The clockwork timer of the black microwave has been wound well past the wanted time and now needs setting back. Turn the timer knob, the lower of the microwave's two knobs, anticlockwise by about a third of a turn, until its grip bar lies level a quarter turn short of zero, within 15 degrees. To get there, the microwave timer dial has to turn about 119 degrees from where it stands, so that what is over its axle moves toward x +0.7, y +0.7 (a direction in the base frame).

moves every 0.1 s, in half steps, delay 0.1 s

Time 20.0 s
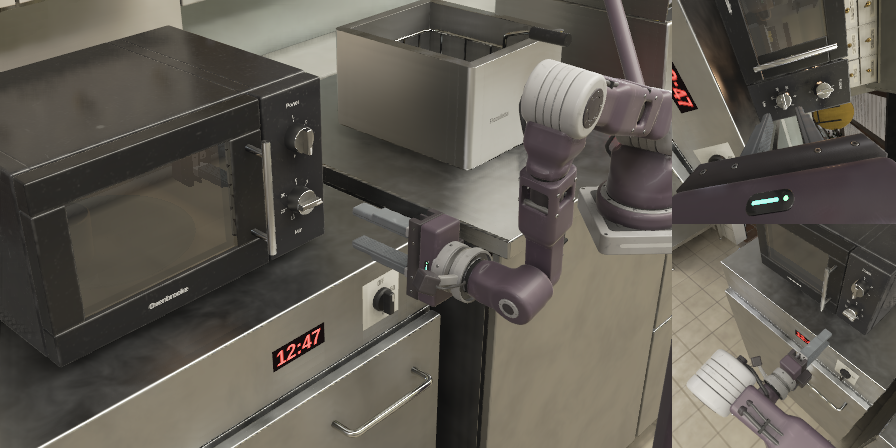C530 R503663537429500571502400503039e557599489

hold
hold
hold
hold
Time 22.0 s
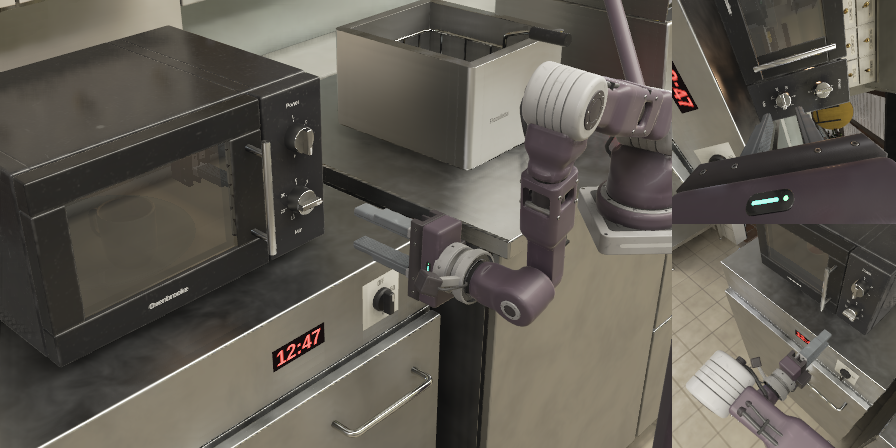C530 R503663537429500571503400502039e557599489

hold
hold
hold
hold
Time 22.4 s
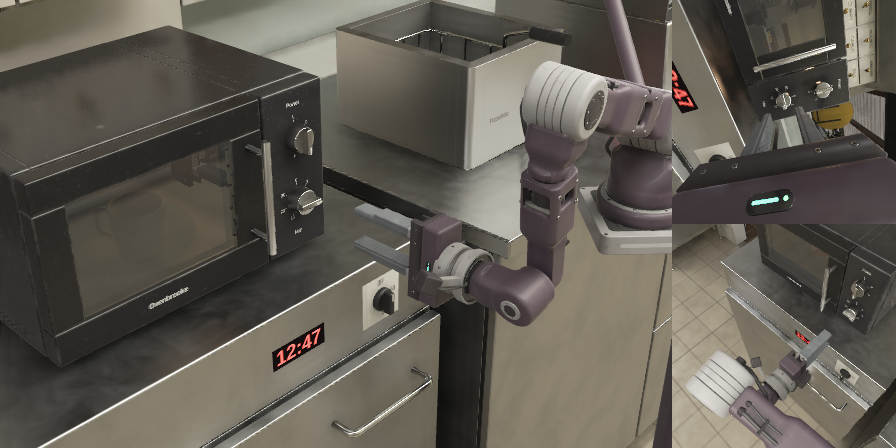C530 R503663537429500571503400502039e557599489

hold
hold
hold
hold
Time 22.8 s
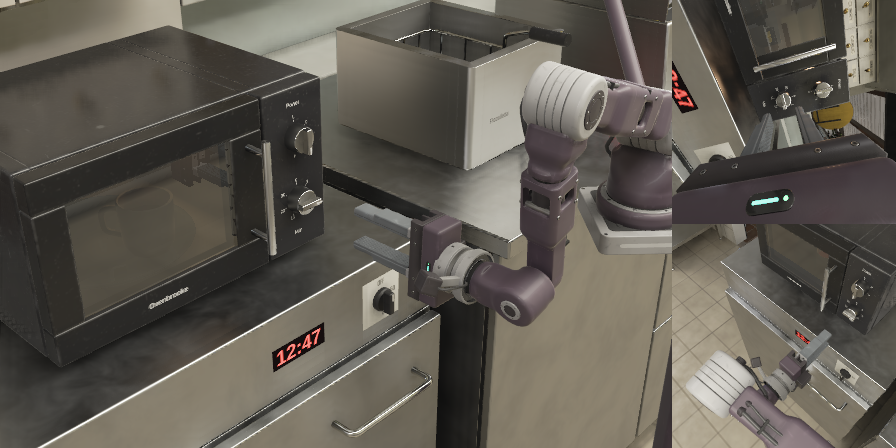C530 R503663537429500571503400502039e557599489

hold
hold
hold
hold
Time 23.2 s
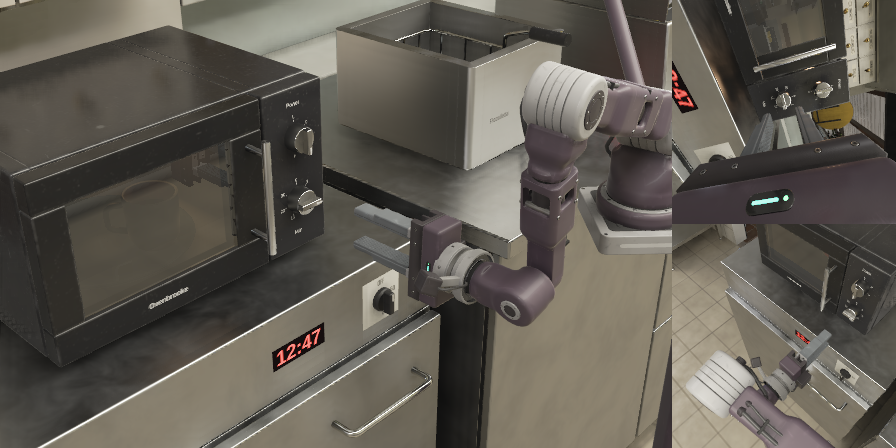C530 R503663537429500571503400502039e557599489

hold
hold
hold
hold
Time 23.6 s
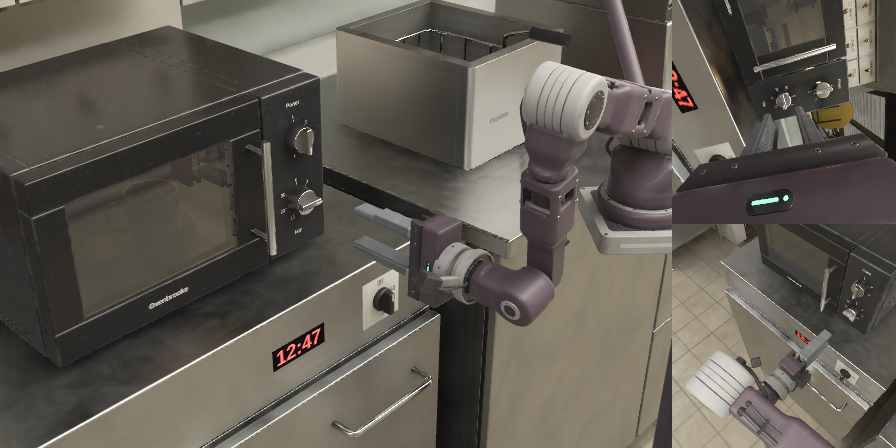C530 R503663537429500571503400502039e557599489

done
